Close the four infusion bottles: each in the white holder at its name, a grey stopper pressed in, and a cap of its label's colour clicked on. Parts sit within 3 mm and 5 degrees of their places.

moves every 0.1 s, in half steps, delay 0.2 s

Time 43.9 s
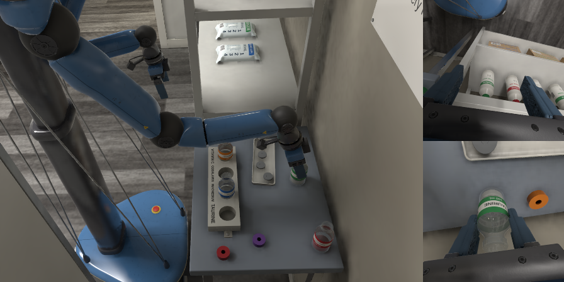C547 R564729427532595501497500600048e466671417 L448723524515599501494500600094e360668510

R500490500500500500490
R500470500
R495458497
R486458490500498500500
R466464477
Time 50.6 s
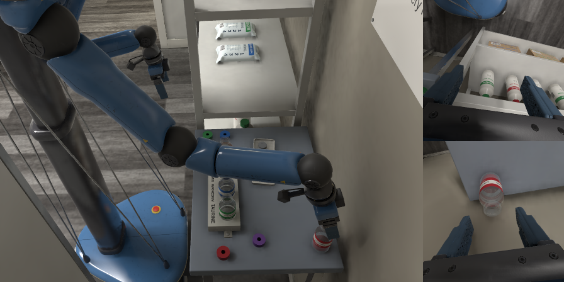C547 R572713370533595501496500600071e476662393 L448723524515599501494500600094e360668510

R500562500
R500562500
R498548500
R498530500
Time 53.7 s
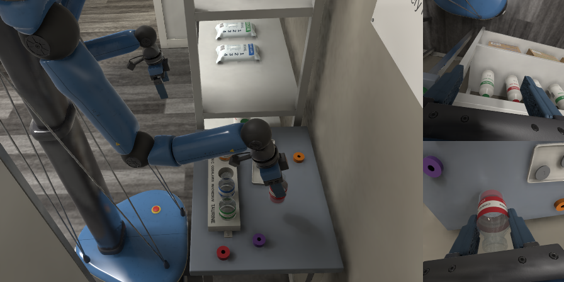C547 R541715402533594501496500600047e445681409 L448723524515599501494500600094e360668510

R426500570
R425500566
R424502560
R426508548
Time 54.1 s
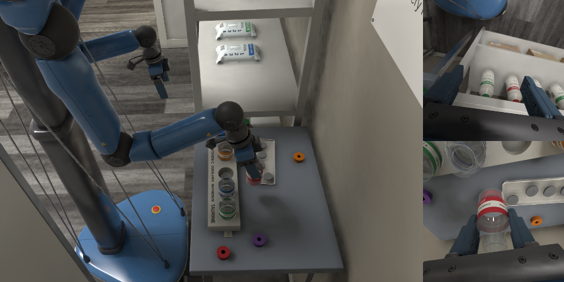C547 R525714418533594501496500600047e430684412 L448723524515599501494500600094e360668510

R434512534
R454518519
R475520510
R490514503
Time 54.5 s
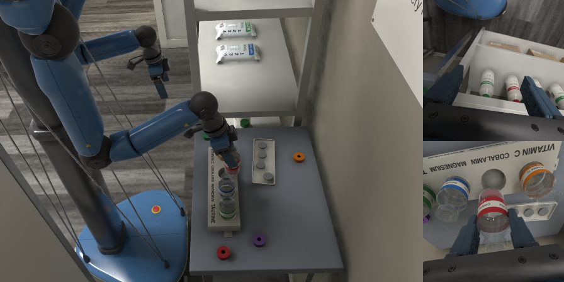C547 R508716429533594501496500600047e414685410 L448723524515599501495500600094e360668510

hold
hold
hold
R500508502
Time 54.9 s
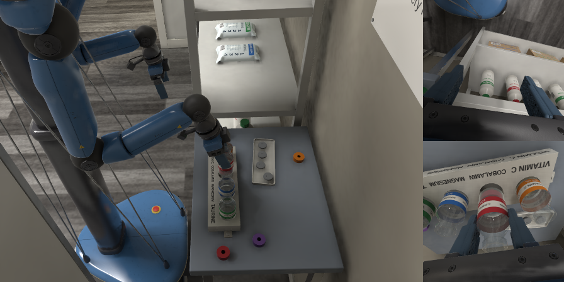C547 R506719430533595501496500600047e412685410 L448723524515599501494500600094e360668510

R500518502
R498526500
R500528500
R500526500
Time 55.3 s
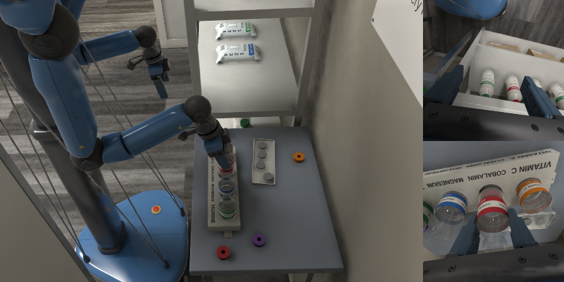C547 R506721430532595501496500600047e412685409 L448723524515599501494500600094e360668510

R500520500
R498514500
R498508500
hold
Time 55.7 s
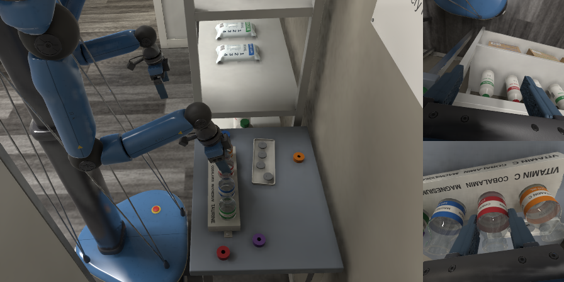C547 R506727430533595501496500600047e411685409 L448723524515599501494500600094e360668510

hold
R500500500500500500513
hold
hold
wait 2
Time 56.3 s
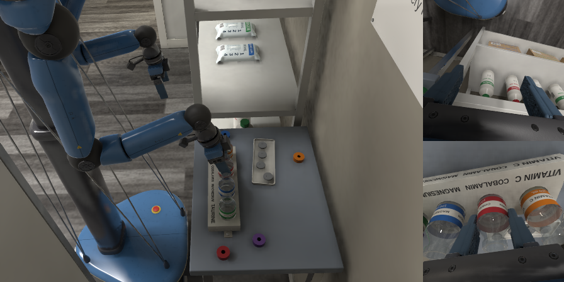C547 R506728430533595501496500600047e410685409 L448723524515599501494500600094e360668510

hold
R500496500
R500476498
R502452500
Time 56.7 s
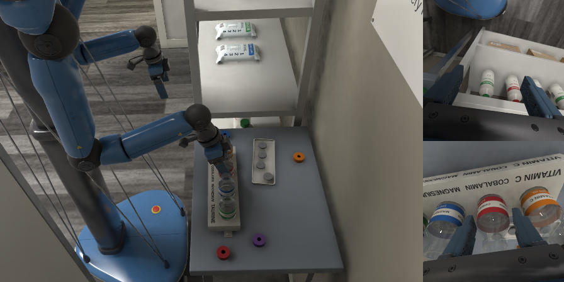C547 R506728430533595501496500600060e410685409 L448723524515599501494500600094e360668510

R504430501500498500500
R507418503500494502497
R515430504500488502500
R524454509498482502500
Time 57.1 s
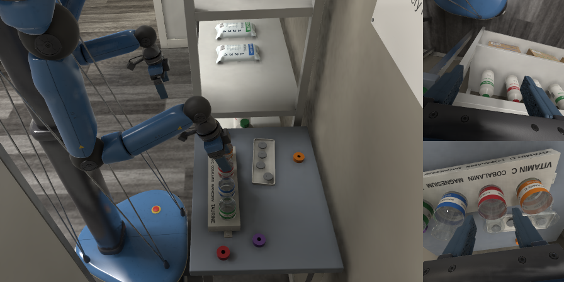C547 R506718430533594501496500600060e413685410 L448723524515599501494500600094e360668510

R532482511498474502500
R536502513500468502500
R541516514500466502495
R541524514500466502493
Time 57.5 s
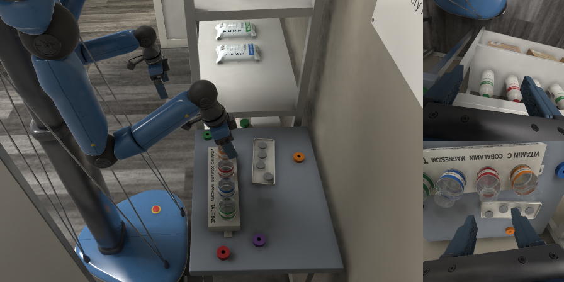C547 R512708432530595506479500598057e424685412 L448723524515599501494500600094e360668510

R539528514498466502500
R539532516498466502497
R539536516498466502500
R537540517498466502497
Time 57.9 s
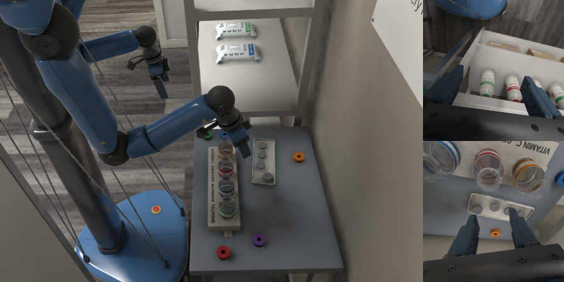C547 R521713436526596513454500589047e433684414 L448723524515599501494500600094e360668510

R537542517498466502500
R537544517500466502500
R535546515500468500500
R528546514498472500500
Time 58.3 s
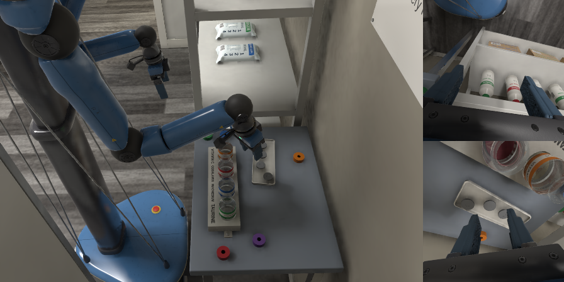C547 R529723439519596518432500574044e442682415 L448723524515599501494500600094e360668510

R520540509498482500500
R511530506500490500497
R504516501
R502504500
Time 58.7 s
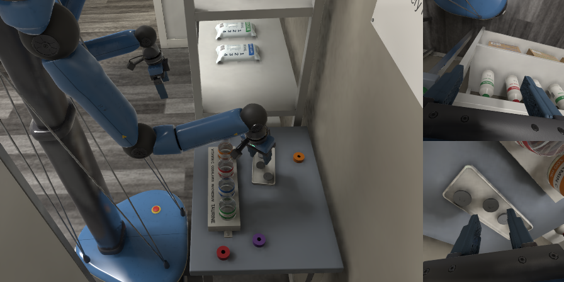C547 R535731442515597520421500561044e447680416 L448723524515599501494500600094e360668510

R500500500
hold
hold
hold
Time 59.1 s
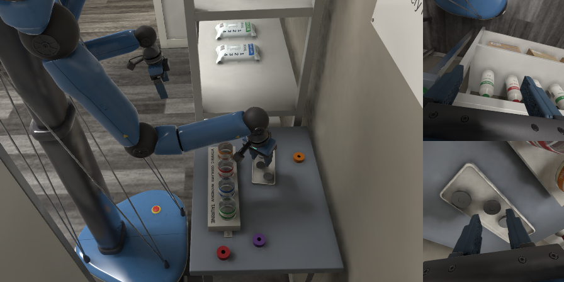C547 R535734442515597521420500560041e448680416 L448723524515599501494500600094e360668510

R500514500500498500500
R500526498
R500524498
R500516500
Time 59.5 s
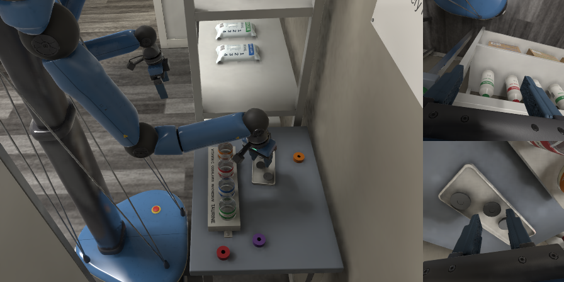C547 R535737442515597521419500559041e448680416 L448723524515599501494500600094e360668510

hold
hold
R500500500500500500460
hold
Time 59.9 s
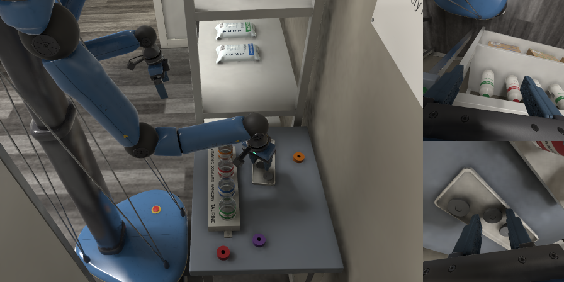C547 R535739442515597521419500559041e448680416 L448723524515599501494500600094e360668510

hold
hold
hold
hold
R500494500
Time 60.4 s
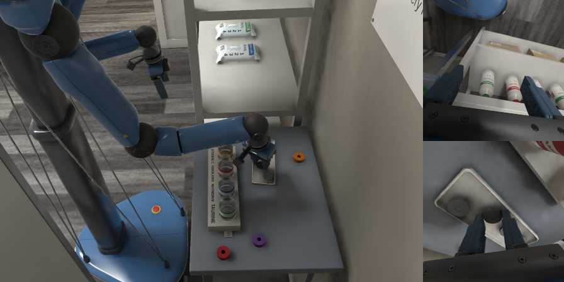C547 R535739442515597521419500559029e448680416 L448723524515599501494500600094e360668510

R500474500
R498450500500502500500
R490426501500504500500
R479412505500508500500
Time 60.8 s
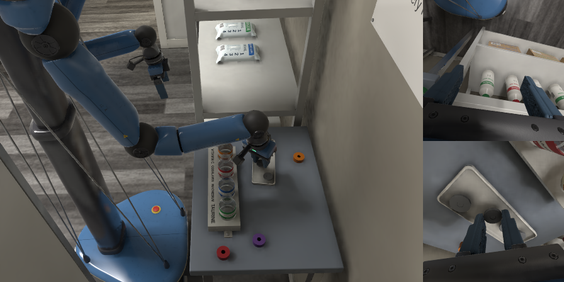C547 R535733442515597521420500559028e448680416 L448723524515599501494500600094e360668510

R459412510498516500500
R440420515498522500500
R426434519500528502500
R418452522500532502500
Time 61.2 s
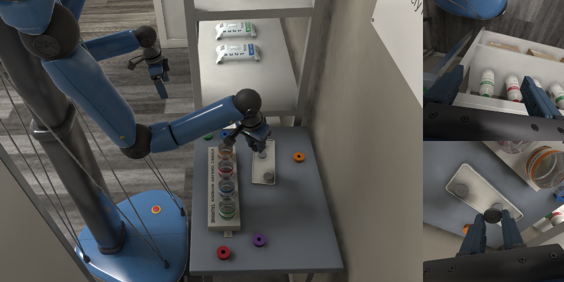C547 R529717443518597519425501566028e444681416 L448723524515599501494500600094e360668510

R422476522500530502500
R432498518500526500500
R451514513500520500500
R469518509502514502500
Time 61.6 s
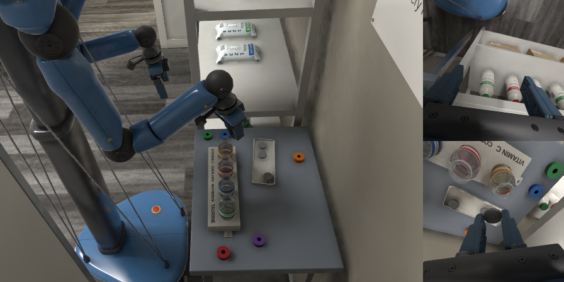C547 R512708448521597515442501581028e433684416 L448723524515599501494500600094e360668510

R484512504
hold
hold
hold
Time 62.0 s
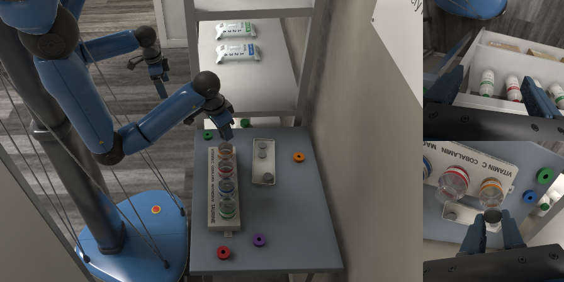C547 R506711449522597514449500586028e425685414 L448723524515599501494500600094e360668510

R500506500
R498510498
R498512498
R500512500
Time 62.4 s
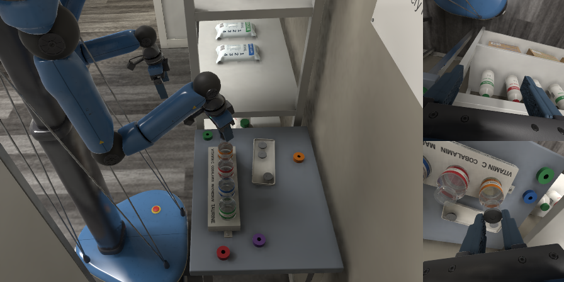C547 R506712449522597514449500586028e425685414 L448723524515599501494500600094e360668510

R500512500
R500512500
R500516500498500500500
R500522500
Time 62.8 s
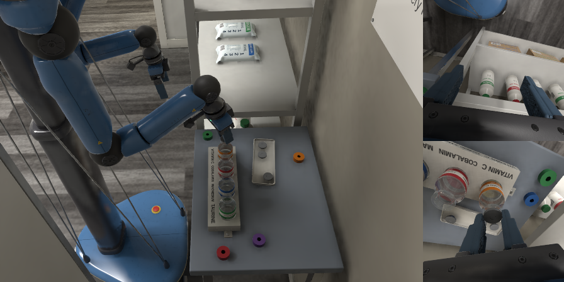C547 R506714449522597514449500586029e424685413 L448723524515599501494500600094e360668510

R500528500498500502500
R502532500499500504500
R502534500
R500532500
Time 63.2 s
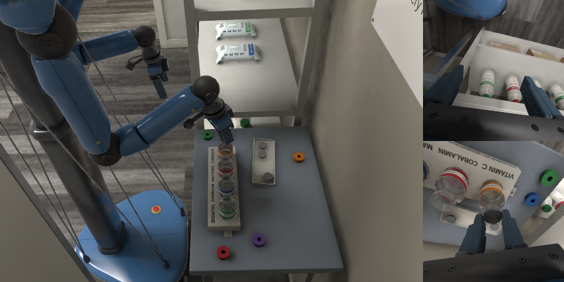C547 R506715449523597513449501586029e424685413 L447723524515599501495500600094e360668510

R500522500
R500510500500500502500
R498500500
R498494500
hold
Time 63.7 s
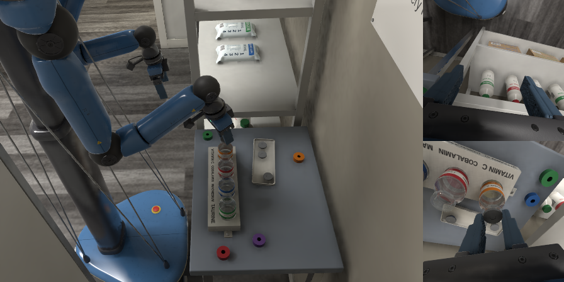C547 R506715449522597513449500586029e424685413 L448723524515599501494500600094e360668510

R500494500
hold
hold
hold
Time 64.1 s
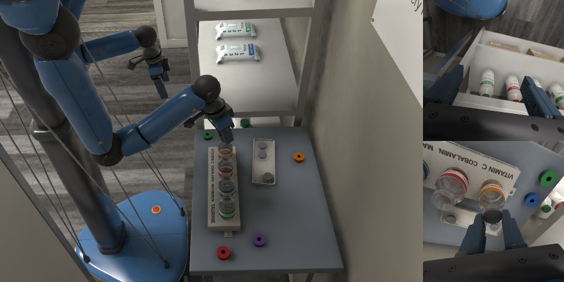C547 R506714449522597513449500586029e424685413 L448723524515599501494500600094e360668510

R500504500
R500506500500500500512
R498504500
hold
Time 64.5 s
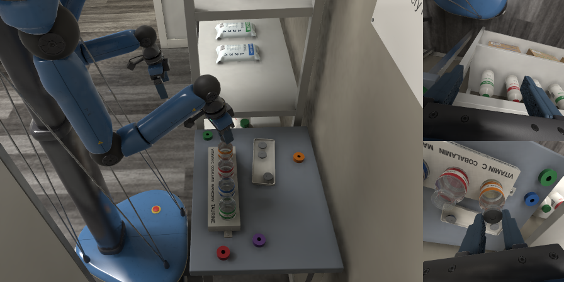C547 R506714449522597513449500586029e424685413 L448723524515599501494500600094e360668510

hold
hold
hold
R502498498
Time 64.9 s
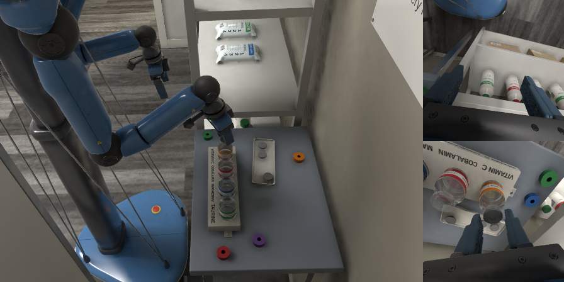C547 R506715449522597513449500586041e424685413 L448723524515599501494500600094e360668510

R504480497
R507462495
R520464487500502500500
R533478479500504500500
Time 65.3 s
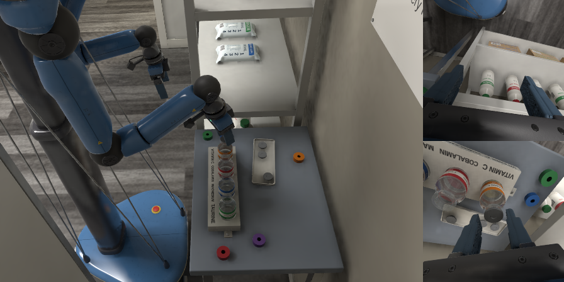C547 R507712449522597513449500586041e425685414 L448723524515599501494500600094e360668510

R550500470500504500500
R567522462500506500500
R572540457500506500500
R572550457500506498500
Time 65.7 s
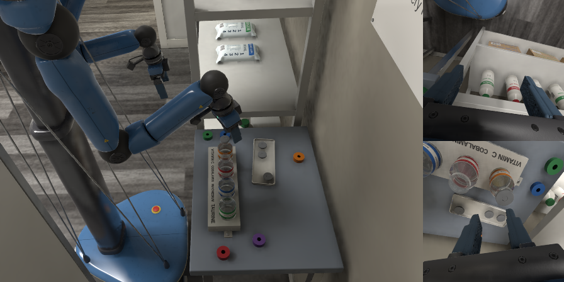C547 R516709444522597513451500587041e433684415 L448723524515599501494500600094e360668510

R571556459500506498500
R567560462500506500500
R560560467
R547558475498504498500
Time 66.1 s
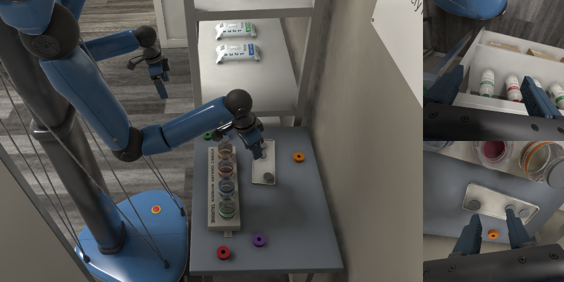C547 R531721434523597512455500589041e443682415 L448723524515599501494500600094e360668510

R530548485
R513534492500502498500
R504518497
hold
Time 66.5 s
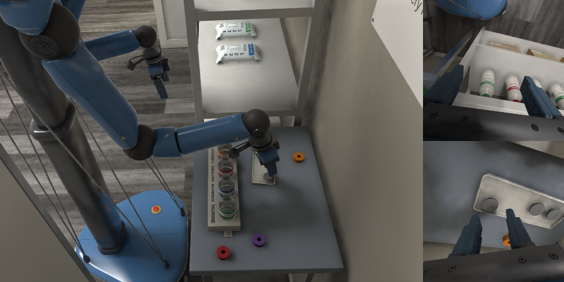C547 R541732430523597511457500590041e448680414 L448723524515599501494500600094e360668510

hold
hold
R500516500
R500528500
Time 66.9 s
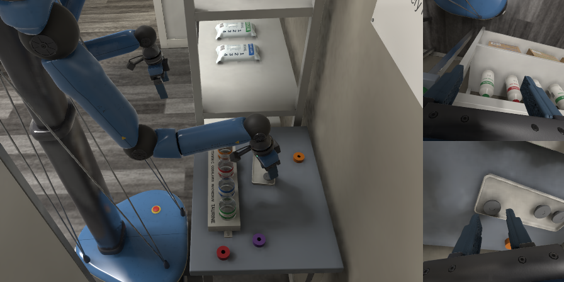C547 R541733430523597511458500591041e448680414 L448723524515599501494500600094e360668510

R498526500
R498516500
hold
hold
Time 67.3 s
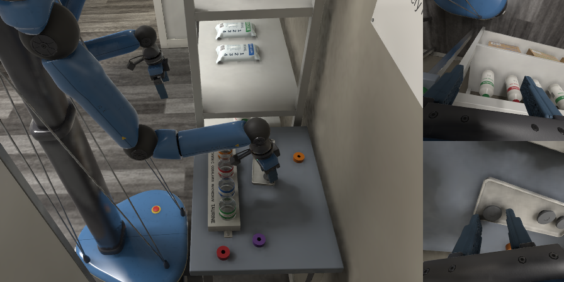C547 R541738430523597511458500591041e447680414 L448723524515599501494500600094e360668510

R500500500500500500460
hold
hold
hold
hold
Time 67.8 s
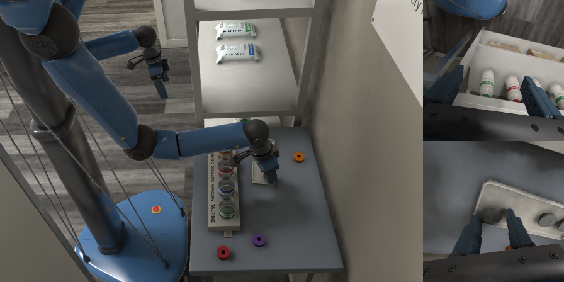C547 R541739430523597511458500591037e447680414 L448723524515599501494500600094e360668510

hold
R500494500
R500472500
R498446500
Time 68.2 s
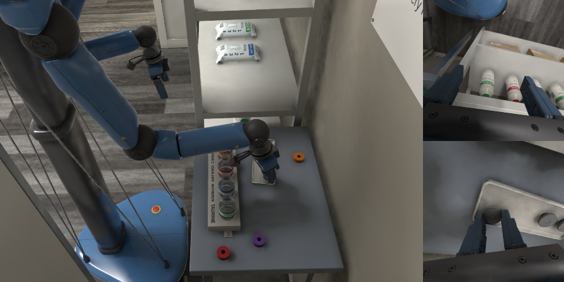C547 R541739430523597511458500591028e447680414 L448723524515599501494500600094e360668510

R488422500500502500500
R472408500500504500500
R447412500500508502500
R427424501500512502500
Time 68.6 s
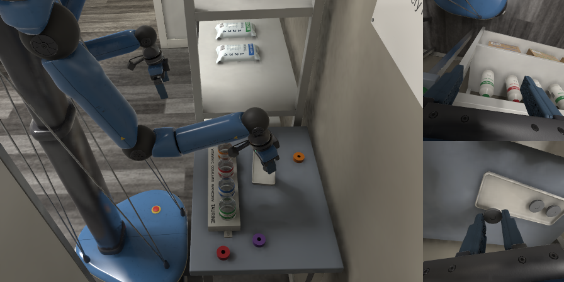C547 R538723429524596510459500591028e445681414 L448723524515599501494500600094e360668510

R411440501500514500500
R403454502500516500500
R408476504500516502500
R420494504500514502500
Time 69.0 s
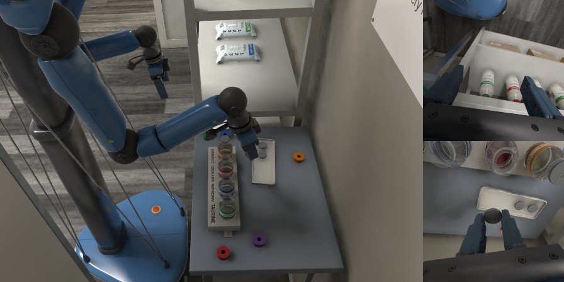C547 R520709430525596508469500595028e432684413 L448723524515599501494500600094e360668510

R444512504500510502500
R470522502
R490516501500502500500
R498506500
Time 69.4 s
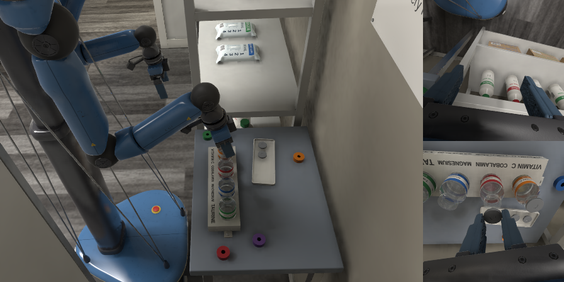C547 R507710430525597506476500597028e420685412 L448723524515599501494500600094e360668510

hold
hold
R500504500
R498508500
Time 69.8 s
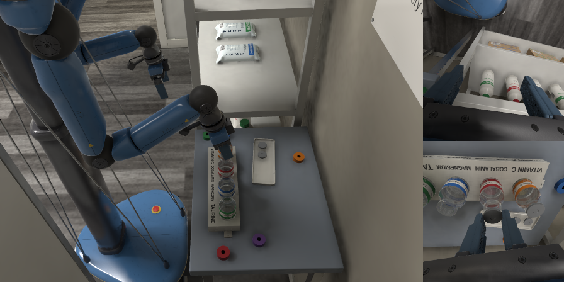C547 R507711430525597506477500597029e419685411 L448723524515599501494500600094e360668510

R498510500
R500512500
R500512500
R500512500
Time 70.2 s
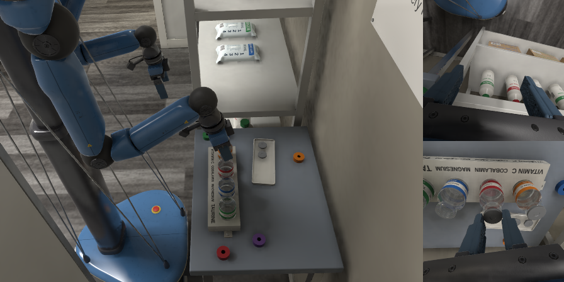C547 R506713430525597506476500597029e419685411 L448723524515599501494500600094e360668510

R500516500500500502500
R500522500
R502528500499500504500
R502530500
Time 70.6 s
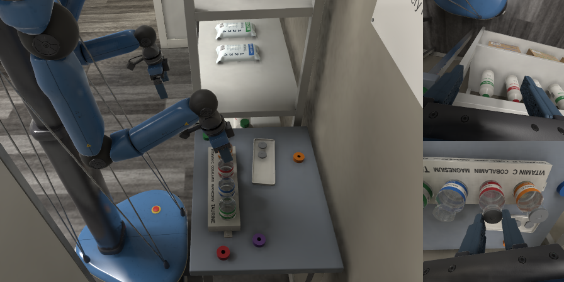C547 R506715430525597506477500597029e418685411 L448723524515599501495500600094e360668510

R502532500
hold
R500522500500500502500
R500510500
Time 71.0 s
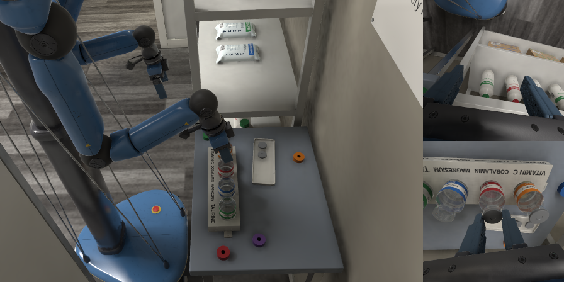C547 R507715430525597506477501597029e419685411 L447723524515599501495500600094e360668510

R500500500500500502500
R500494500
R498492500
R498494500
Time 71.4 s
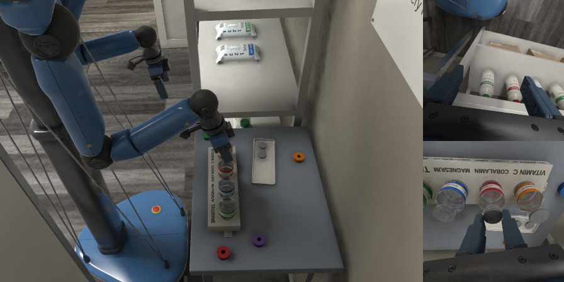C547 R507715430525597506477500597029e418685411 L448723524515599501494500600094e360668510

hold
hold
hold
R500504500
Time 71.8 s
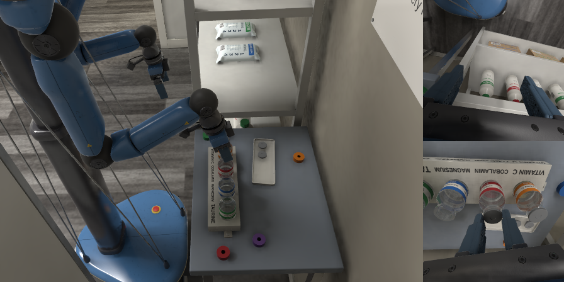C547 R506714430525597506477500597029e419685411 L448723524515599501494500600094e360668510

R500506500500500500512
R500504500
hold
hold
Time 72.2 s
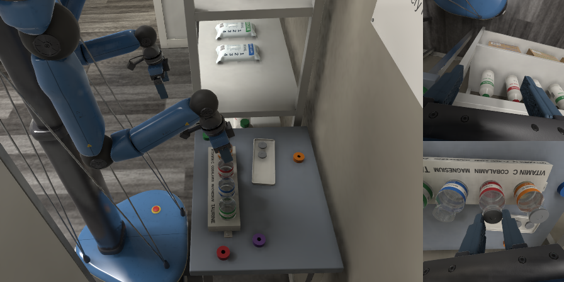C547 R507715430525597506477500597029e418685411 L448723524515599501494500600094e360668510

hold
hold
R500498500
R503484504500496500500
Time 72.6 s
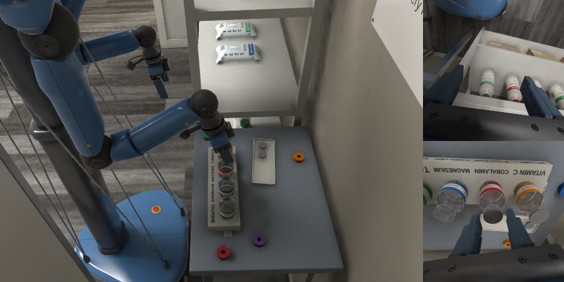C547 R507715430525597506477500597041e418685411 L448723524515599501494500600094e360668510

R509470509500492500500
R520474515500484500500
R534486523500478500500
R543502530500472500500
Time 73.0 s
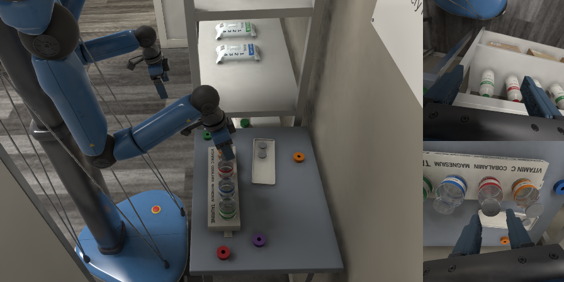C547 R509710432525597507470500595041e423685412 L448723524515599501494500600094e360668510

R547512533500466500500
R547520533500464500500
R546524534500466500500
R546528534502466500500
